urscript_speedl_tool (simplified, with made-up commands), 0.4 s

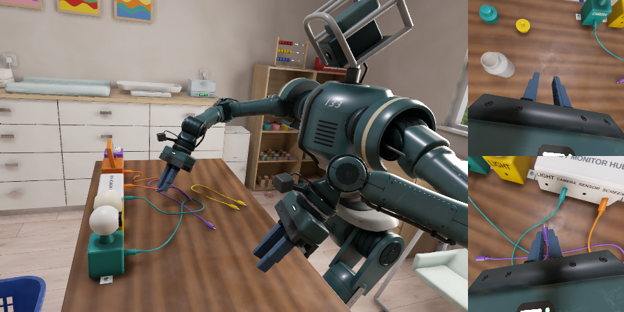R -183 412 879, -35 84 -40, -75 0 66, 10. L 84 340 463, -57 82 -6, -11 0 99, 26. Base. Camera 476, 3 32 95, 100 -9 0

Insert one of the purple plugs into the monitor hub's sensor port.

right: speedl(in_tool([0.016, 0.099, 0.028, -0.37, -0.01, 0.60]), a=5)
right: rq_move(255)
left: speedl(in_tool([0.000, 0.000, 0.000, 0.00, 0.00, 0.00]), a=5)
left: rq_move(194)
set_base([0.000, 0.000, 0.000])
